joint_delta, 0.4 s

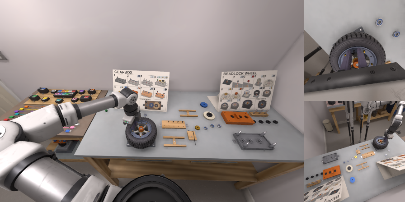R joints -76 105 97 123 81 76 -116, 630 106 93, 0 0 -100, 95 -32 0, 18. Torso joints 688. Base. Head 0 42. Camera 254 0 627, 74 0 -67, 0 -100 0

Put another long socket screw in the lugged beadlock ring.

R536512478492476514503500 B500500500
